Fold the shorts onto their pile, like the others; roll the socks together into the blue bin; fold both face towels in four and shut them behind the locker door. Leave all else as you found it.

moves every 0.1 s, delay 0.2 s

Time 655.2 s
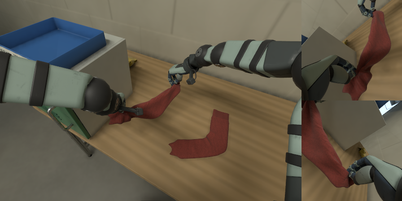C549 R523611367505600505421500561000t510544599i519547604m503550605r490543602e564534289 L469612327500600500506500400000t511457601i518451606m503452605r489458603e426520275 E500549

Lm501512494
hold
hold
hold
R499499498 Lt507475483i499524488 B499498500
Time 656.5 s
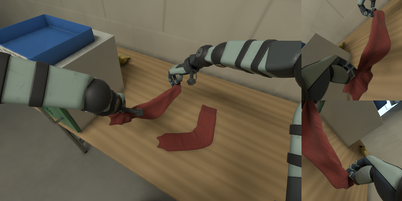C549 R523611366505600505421500561000t510544599i519547604m503550605r490543602e565534288 L469612327500600500506500400000t511458601i517451606m501452605r489458602e427520274 E500549

B468443500
B468444500
B469447500
B472452499
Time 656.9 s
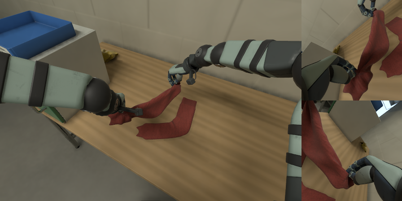C549 R523611367505600505421500561000t510544599i519547604m503550605r490543602e564534289 L469612327500600500506500400000t511458601i517451606m501452605r489458602e426520275 E500549

B476459499
Rt507522486 B481466500
B486475500
Ri498481490 B491484500
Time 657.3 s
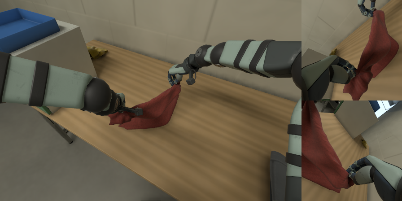C549 R522611367504600505421500561000t510544599i519547604m503550605r490543602e563534290 L468612327499600500506500400000t511458601i517451606m501452605r489458602e425520276 E500549

Rm501487494
hold
Ri498480490
hold
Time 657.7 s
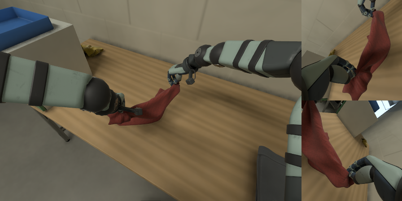C549 R522611367504600505421500561000t510545599i519547605m504550605r490543602e563535290 L468612327499600500506500400000t511458601i517451606m501452605r489458602e424520276 E500549

hold
Rt507522485
hold
hold
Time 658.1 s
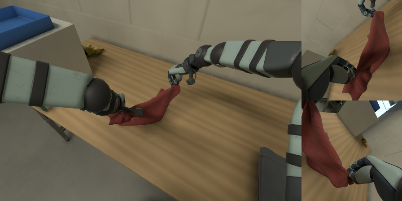C549 R523611367505600505421500561000t510545600i518547605m504551606r490543602e565534288 L469612327500600500506500400000t511458601i517451606m501452605r489458602e426520275 E500549

hold
hold
hold
hold
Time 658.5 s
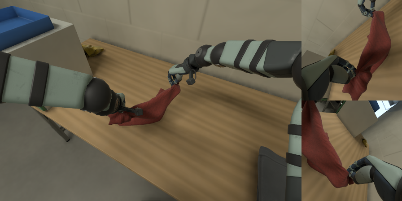C549 R523611367505600505421500561000t510545600i518547605m504551606r490543602e564534289 L469612327500600500506500400000t511458601i517451606m501452605r489458602e426520275 E500549

hold
hold
hold
hold
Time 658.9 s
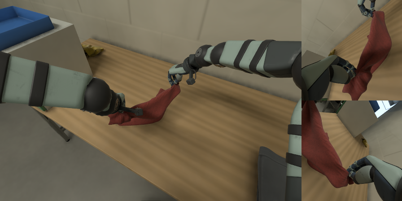C549 R523611367505600505421500561000t510545600i518547605m504551606r490543602e564534289 L469612327500600500506500400000t511458601i517451606m501452605r489458602e426520275 E500549

hold
hold
hold
hold
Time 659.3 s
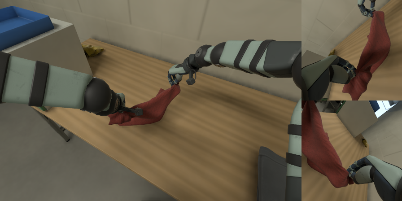C549 R523611367505600505421500561000t510545600i518547605m504551606r490543602e564534289 L469612327500600500506500400000t511458601i517451606m501452605r489458602e426520275 E500549

hold
hold
R500501499 L500501499
R500508499e499511502 L500508499e500510501
R500517499e499520501 L500517499e500519501
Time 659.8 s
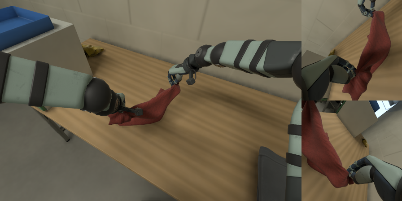C549 R523611367505600505421500561000t510545600i518547605m504551606r490543602e564534289 L469612327500600500506500400000t511458601i517451606m501452605r489458602e426520275 E500549

R500522499e500525502 L500523499e500524502
R500523499e500524502 L500523499e501523503
R500521499e499523502 L500521498e501522502
R500515498e499520500 L500515498e499519498
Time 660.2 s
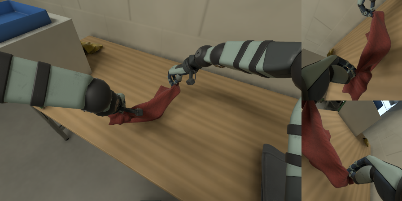C549 R523612367505600505421500561000t510545600i518547605m504551606r490543602e564533289 L469613327500600500506500400000t511458601i517451606m501452605r489458602e426519275 E500549

R500506498 L500506499e499511498
hold
hold
hold
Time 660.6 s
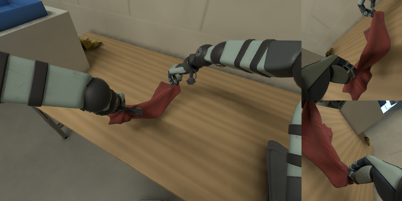C549 R523611366505600505421500561000t510545600i518547605m504551606r490543602e564534288 L469612327500600500506500400000t511458601i517451606m501452605r489458602e426520275 E500549

hold
hold
R500500500 L500500499
R500502502 L500502502
R501504506501501499500 L501505506
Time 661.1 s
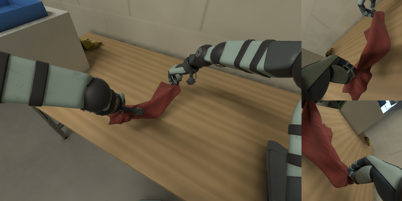C549 R523611367505600505421500561000t510545600i518547605m504551606r490543602e564534289 L469612327500600500506500400000t511458601i517451606m501452605r489458602e426520275 E500549

R502507511 L502508511
R502509515502501499500 L502510515
R502512516502501499500 L502511517
R501512517503502499500 L501512517
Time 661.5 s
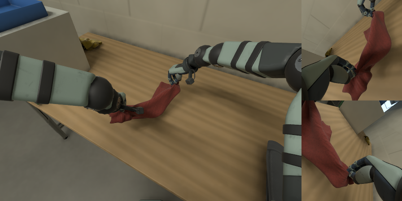C549 R523613370505600506421501562000t510545600i518547605m504551606r490543602e563537291 L469614330500600500506500400000t511458601i517451606m501452605r489458602e427522278 E500549

R500512516503502498500 L500512516
R498511514503502498500 L499512515
R496511512 L498511514
R496511511502502499500 L497511512
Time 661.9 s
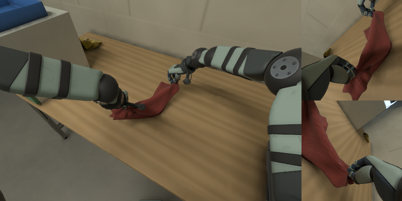C549 R524618377508599509423500564000t510545600i518547605m504551606r490543602e560543295 L470620338500600500506500400000t511458601i517451606m501452605r489458602e429526283 E500549

R495511510502502498500 L496511512
R493511509502501498500 L495511511
R492510509502501499500 L494510511
R493510508502502499500 L493510510
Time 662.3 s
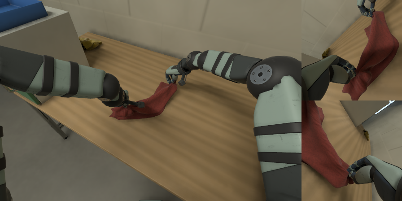C549 R522623383510599512425500566000t510545600i518547605m504551606r490543602e556549298 L469625344500600500506500400000t511458601i517451606m501452605r489458602e430531287 E500549

R493510507 L494509509
R493510507502501499500 L494510508
R494510506502501499500m500486494 L495510507
R494510506501501499500 L496510507
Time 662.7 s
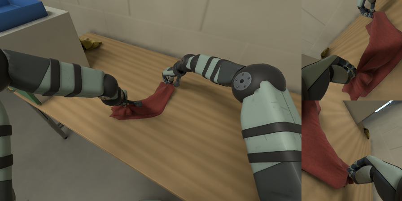C549 R519628387512598513426500567000t510545600i518547605m504551606r490543602e551555301 L466630348500600500506500400000t511458601i517451606m501452605r489458602e429535290 E500549

R494509506501501499500 L496509507
R494510505501500499500 L496509506
R495509503501500499500 L496508504
R496507502501501499500 L497508503
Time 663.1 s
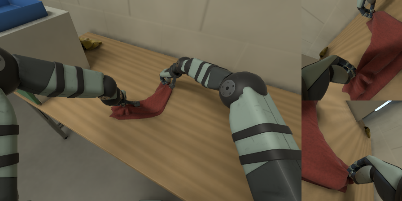C549 R516633391514598515427500568000t510545600i518547605m504550606r490543602e547561302 L464634352500600500506500400000t511458601i517451606m501452605r489458602e429538292 E500549

R497505502501501499500 L498506503
R498504501 L498504501
R499501499501500500500
hold
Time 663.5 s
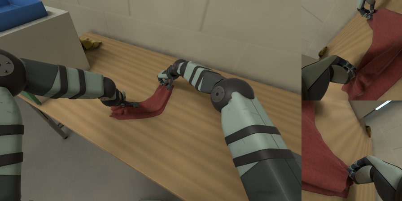C549 R514637393515598516427500569000t510545600i518547605m503550606r490543602e544567303 L463638354500600500506500400000t511458601i517451606m501452605r489458602e429541294 E500549

hold
hold
hold
hold
